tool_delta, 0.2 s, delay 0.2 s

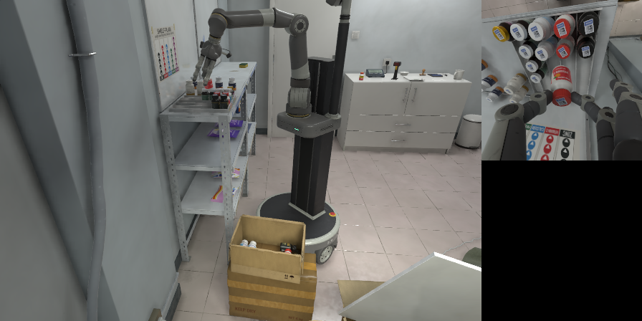R -189 292 1601, -30 92 25, -27 17 -95, 29, tips 0 -28 176, 30 96 176, 0 25 178, -30 95 176. Base. Camera 1577, -1 46 89, 100 3 0

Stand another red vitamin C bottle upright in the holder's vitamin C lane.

R511508537499499499485t500508497i500500500m500487496r500500500 B500500500
